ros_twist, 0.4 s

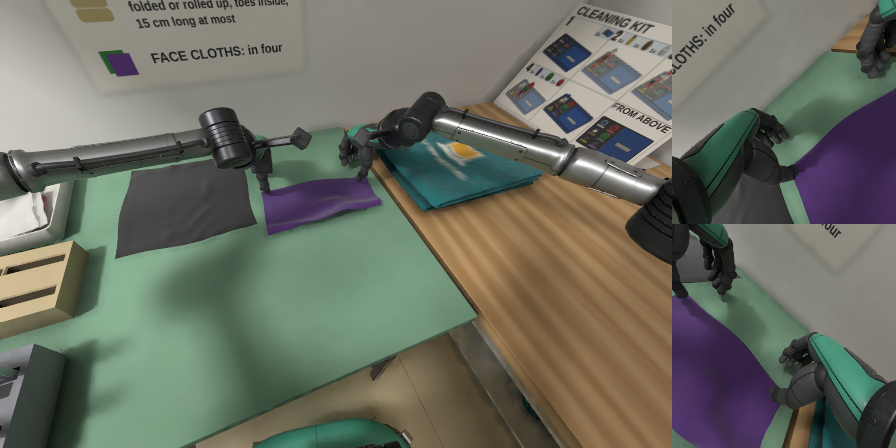R 657 -153 826, 10 10 -99, 92 38 13, 40, tips 16 20 125, 21 75 125, 4 75 125, -13 75 122, -28 78 109. L 644 44 827, 13 -5 -99, -99 2 -13, 43, tips 14 -17 125, 21 -75 125, 4 -75 125, -12 -75 122, -27 -77 109. Base. Head -10 38. Camera 175 -15 1217, 63 -14 -77, -17 -98 4

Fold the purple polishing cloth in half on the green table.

right_twist: {linear: {x: -0.087, y: -0.024, z: 0.056}, angular: {x: -0.03, y: 0.06, z: 0.00}}
right_gripper: {position: 0.051}
right_thumb: {thumb_x: -0.003, thumb_y: -0.016, thumb_z: -0.003}
right_index: {index_x: 0.000, index_y: 0.015, index_z: 0.000}
right_middle: {middle_x: 0.000, middle_y: 0.012, middle_z: 0.000}
right_ring: {ring_x: 0.000, ring_y: 0.015, ring_z: 0.000}
right_little: {little_x: 0.000, little_y: 0.014, little_z: 0.000}
left_twist: {linear: {x: -0.125, y: -0.020, z: 0.054}, angular: {x: -0.01, y: 0.06, z: 0.00}}
left_gripper: {position: 0.052}
left_thumb: {thumb_x: 0.003, thumb_y: 0.008, thumb_z: -0.003}
left_index: {index_x: 0.000, index_y: -0.012, index_z: 0.000}
left_middle: {middle_x: 0.000, middle_y: -0.014, middle_z: 0.000}
left_ring: {ring_x: 0.000, ring_y: -0.014, ring_z: 0.000}
left_little: {little_x: 0.000, little_y: -0.016, little_z: 0.000}
cmd_vel: {linear: {x: 0.000, y: 0.000}, angular: {z: 0.000}}
head: {pan: 0.00, tilt: 0.00}
